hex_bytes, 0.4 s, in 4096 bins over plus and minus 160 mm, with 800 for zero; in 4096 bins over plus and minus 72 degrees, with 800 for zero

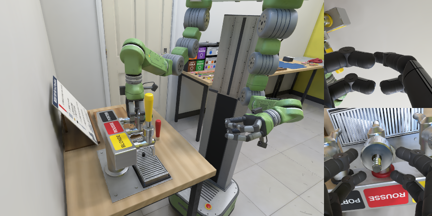R -93 366 639, 0 100 1, 32 1 -95, 50, tips 18 -34 146, 18 32 147, -18 26 145, -18 -26 145. L 218 312 459, -91 16 -39, 32 -35 -88, 0, tips 0 0 146, 18 -11 108, -18 -11 108, -18 11 108. Base. Camera 605, 2 45 89, 100 -4 0

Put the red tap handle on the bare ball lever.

8037FB7B8800800800A1B7FD81080680080080080080F80B8007F380A800800800800800800FFF800800800800800800800800800800800800800800800
